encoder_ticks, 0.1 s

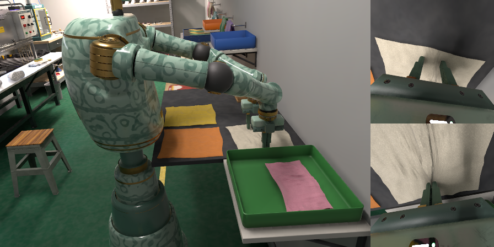R joints 82 9 -112 55 -106 76 -65, 543 -96 13, 0 0 -100, 100 0 0, 2. L joints 74 10 -94 56 103 -87 -17, 539 87 13, 0 0 -100, 100 0 0, 40. Torso joints 436. Base. Camera 260 -1078 583, -2 91 -42, 100 -1 -7
2982,2151,769,2669,839,2911,1314,2,2887,2166,978,2680,3223,1057,1856,40,436,0,0,2048

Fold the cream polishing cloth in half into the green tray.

2980,2149,769,2664,840,2911,1309,0,2883,2162,978,2672,3220,1061,1850,35,436,0,0,2048
